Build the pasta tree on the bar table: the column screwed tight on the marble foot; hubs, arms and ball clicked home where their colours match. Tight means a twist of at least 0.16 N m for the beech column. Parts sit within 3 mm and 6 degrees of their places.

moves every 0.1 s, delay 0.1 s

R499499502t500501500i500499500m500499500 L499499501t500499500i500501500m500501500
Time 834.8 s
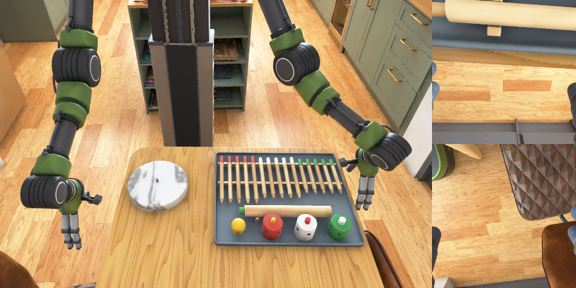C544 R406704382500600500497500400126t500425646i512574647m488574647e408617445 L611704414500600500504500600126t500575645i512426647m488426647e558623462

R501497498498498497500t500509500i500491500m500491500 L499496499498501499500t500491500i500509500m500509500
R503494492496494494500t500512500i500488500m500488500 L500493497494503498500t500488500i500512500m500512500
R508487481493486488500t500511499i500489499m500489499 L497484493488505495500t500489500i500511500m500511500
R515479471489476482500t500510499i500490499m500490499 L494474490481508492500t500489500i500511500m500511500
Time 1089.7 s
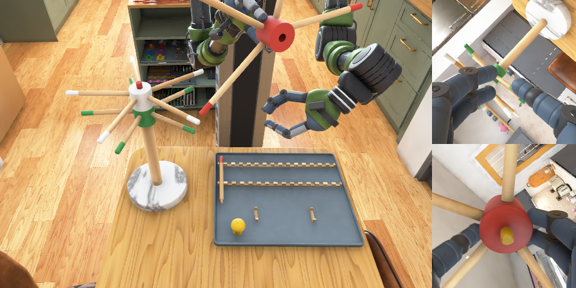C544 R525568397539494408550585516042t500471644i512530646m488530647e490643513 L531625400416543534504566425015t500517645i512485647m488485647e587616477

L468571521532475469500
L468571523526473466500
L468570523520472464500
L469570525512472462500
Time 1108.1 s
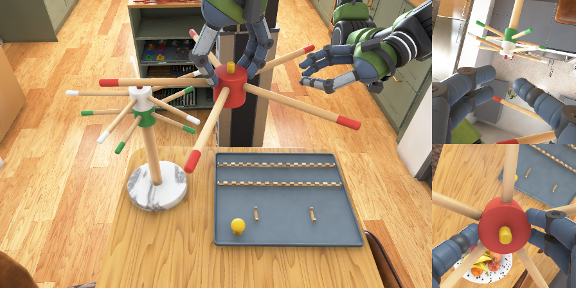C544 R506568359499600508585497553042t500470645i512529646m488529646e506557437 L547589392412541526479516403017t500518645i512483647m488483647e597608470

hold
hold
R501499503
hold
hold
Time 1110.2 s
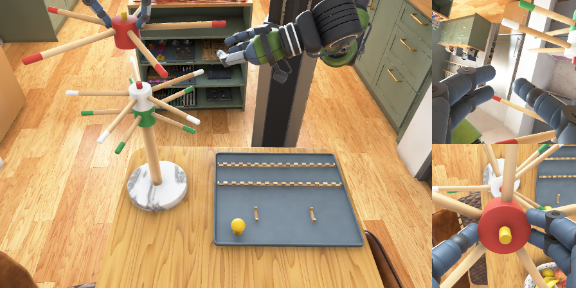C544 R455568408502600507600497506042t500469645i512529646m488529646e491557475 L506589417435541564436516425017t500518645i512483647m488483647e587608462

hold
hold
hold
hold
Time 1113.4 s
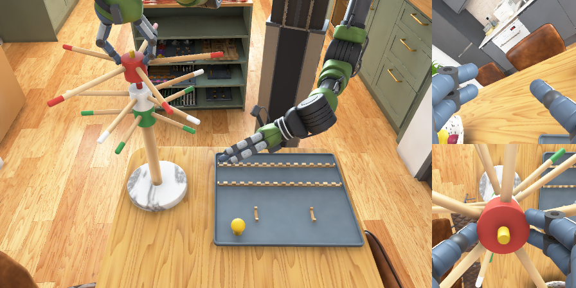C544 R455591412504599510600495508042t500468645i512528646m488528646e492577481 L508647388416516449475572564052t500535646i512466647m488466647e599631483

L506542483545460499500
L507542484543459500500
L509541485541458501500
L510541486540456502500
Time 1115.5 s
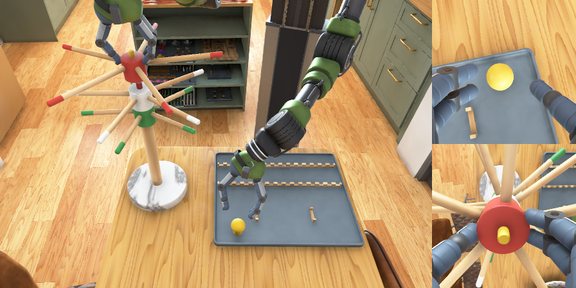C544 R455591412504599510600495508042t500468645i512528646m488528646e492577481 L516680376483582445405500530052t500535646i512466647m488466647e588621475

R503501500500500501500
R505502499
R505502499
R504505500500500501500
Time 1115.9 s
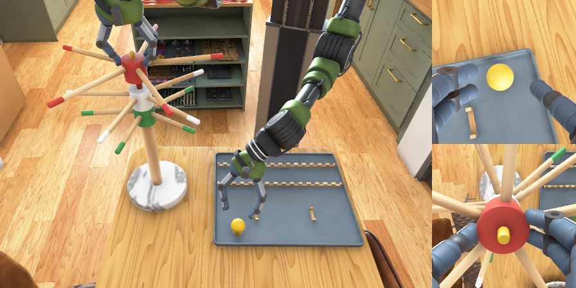C544 R456591411504599510600496508042t500468645i512528646m488528646e493577481 L516680376483582445405500530052t500535646i512466647m488466647e588621475

R503507501
R502511501
R501512501
R501516502
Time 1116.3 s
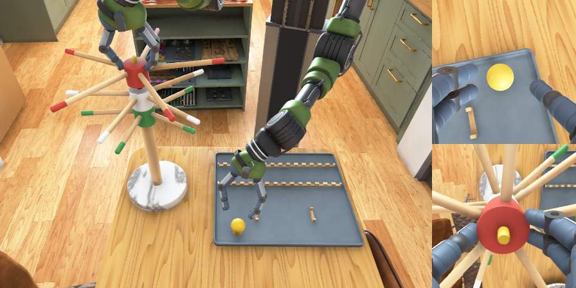C544 R456594411503599510600496508042t500468645i512528646m488528646e493578481 L516680376483582445405500530052t500535646i512466647m488466647e588621475

R501518502
R501517502
R501517502
R500517501
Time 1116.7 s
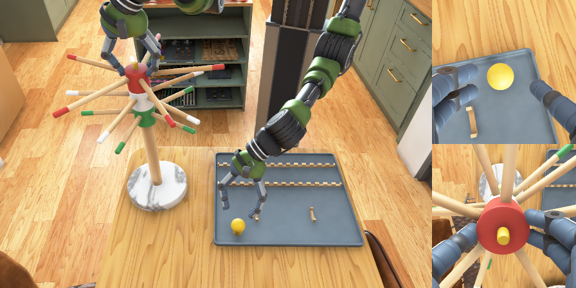C544 R456598411502600509600497508042t500468645i512527645m488527646e494581482 L516679377482582445405500530052t500535646i512466647m488466647e588621475

R499515501t500534487i500478494m500477493
R499509501
R499502501
R500498501
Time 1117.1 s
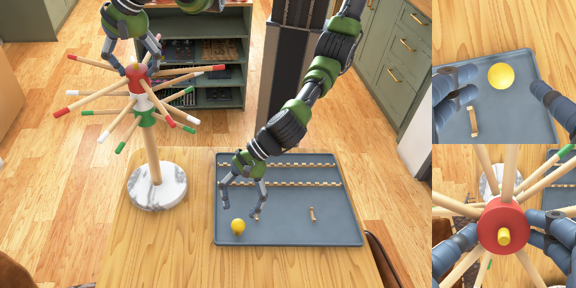C544 R456598411502600509600497509042t500469645i512528645m488528646e494581482 L516680377482582445405500530052t500535646i512466647m488466647e588621474

R500495502
R501495502
hold
hold
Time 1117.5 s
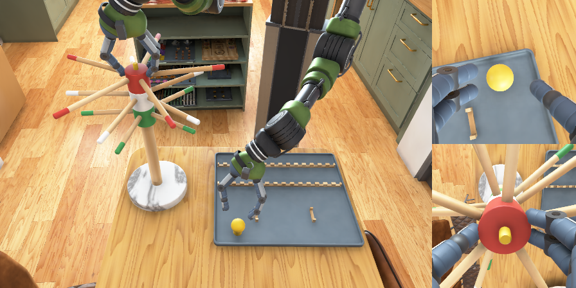C544 R456598411503599510600496508042t500469645i512529646m488529646e494580482 L516680376483582445405500530052t500535646i512466647m488466647e588621475

Ri500475493m500475492
R501495502
hold
R501497502t500517495i500487497m500487497 L501503501500497500500
R501498502t500501500i500499500m500499500 L501510501500493500500
Rt500499500i500501500m500501500 L500519499500490500500
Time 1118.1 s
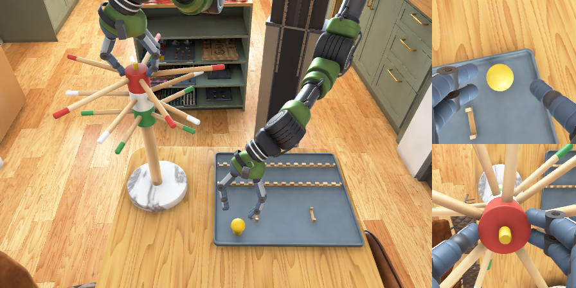C544 R456598411503599510600496508043t500469645i512529646m488529646e494580482 L516680376483582445405500530052t500535646i512466647m488466647e588621475

Rt500498500i500503500m500502500 L500525495500488501500
R501497502t500497500i500503500m500503500 L500526493500490500500
R501495501t500493500i500508500m500509500 L500520493
R501491500t500491500i500509500m500510500 L500512495t500495500i500506500m500505500
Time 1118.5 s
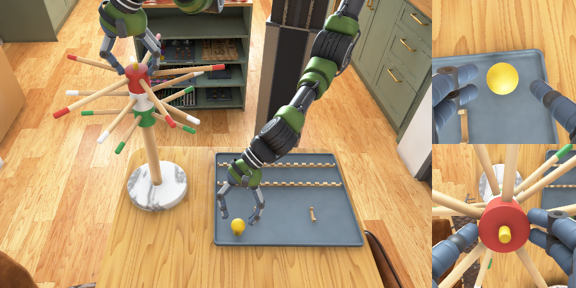C544 R456597411503599510600496508049t500466645i512532646m488532647e494580482 L516688374489582444402500518052t500535646i512466647m488466647e585618473

R501486500t500494500m500507500 L501505498
R495480501498500497500 L502502500t500495500i500506500m500505500
R485476501495501492500 Lt500495500i500506500m500505500
R467479503489502484500 Lt500495500i500506500m500505500
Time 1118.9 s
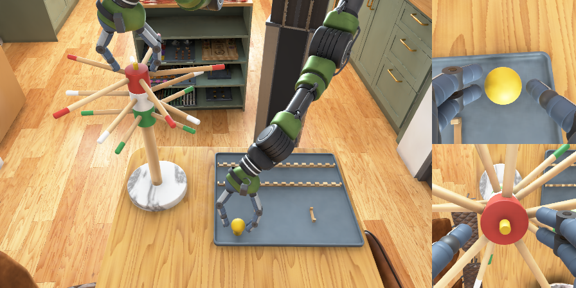C544 R456593410503599510600496508065t500458645i512540646m488540647e493577481 L516691372491582443401500516043t500531646i512471647m488471647e583614470

R449488506482503475500 Lt500495500i500506500m500505500
R437499510474505468500 Lt500495500i500506500m500505500
R432508515468508463500 Lt500495500i500506500m500505500
R436515520464512460500 Lt500500499i500502499m500505500
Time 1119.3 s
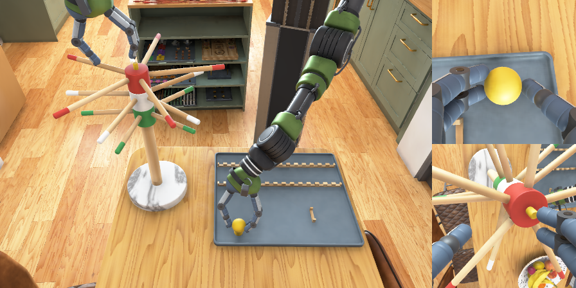C544 R443589411526596493596474508065t500458645i512540646m488541647e478572485 L516692372491582444401500516031t500525646i512478647m488476647e583614469

R444520524462516459500 Lt500489496i500510496m500508497
R456524530462520459500 L502496503t500477491i500518493m500516494
R467526537465525459500 L503492502t500468485i500524490m500523491
R480528546470528458500 L502485502m500522491
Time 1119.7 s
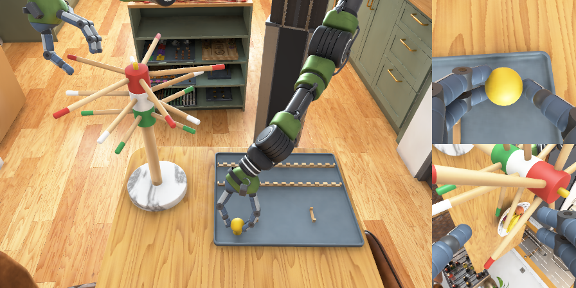C544 R424594416559565452578439513065t500458645i512541646m488541647e458584503 L515691372491582443401500516027t500524645i512480646m488479646e583614469

R493529555475531457500 L502475501500499501500i500524490m500523491
R509530562483532457500 L499461498500499502500
R526529566491531457500 L496449493501497505500
R541528566499529457500 L492439487502495508500
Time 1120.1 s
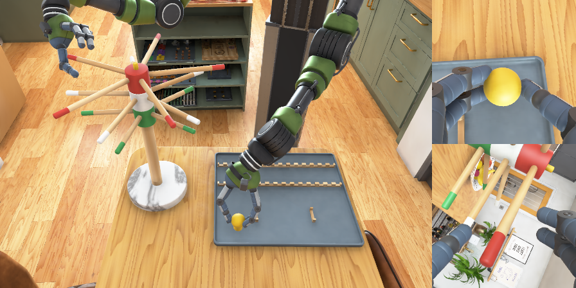C544 R419603431555517419547413514065t500458645i512541646m488541647e461613526 L515685372490582443401499516026t500522644i512480646m488479646e585617472

R552529562505528456500 L487432480503493511500
R556531556510527455500 L483428477504492513500
R557532550512526452500 L481427476505492515500
R555533543513525450500 L480425477504492516500
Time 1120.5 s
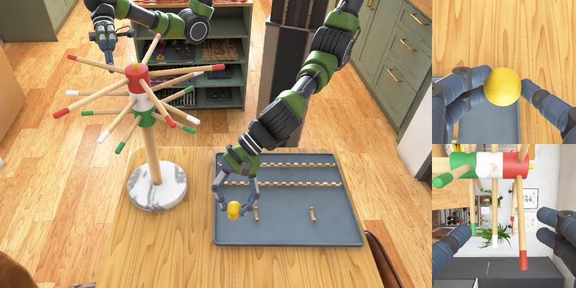C544 R432612452528498404503400503065t500458645i512541646m488541647e483635546 L511664367485582445401488509026t500522644i512480646m488479646e583614469

R552535536513524449500 L480424478503493516500
R548537528514523448500 L479424481502494515500
R545538520515522448500 L478424482500495513500
R542539513517521448500 L476425486497496511500
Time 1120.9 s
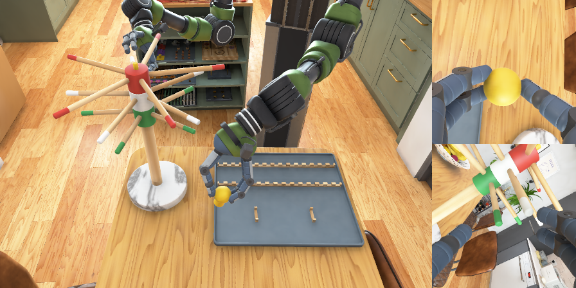C544 R448623464499505400448415496065t500458645i512541646m488541647e505643560 L503639359475581447404471500026t500522644i512480646m488479646e580605462

R541540507519520449500 L473425489494497508500
R541541503521519450500 L470426495491499505500
R541541501523517453500 L467427502489502501500
R537536500522514460500 L463431513488504498500
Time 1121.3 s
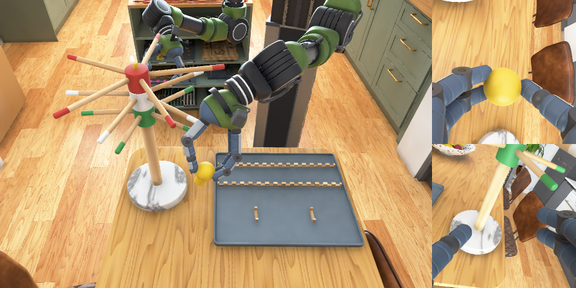C544 R461637467485530406409459502065t500458645i512541646m488541647e518645567 L494615355469576442408461498026t500522644i512480646m488479646e575595458

R531527500518510469500 L461436524488507494500
R521517501513506480500 L459444536490509491500
R512509501 L460451547494510488500
L461460556497511486500
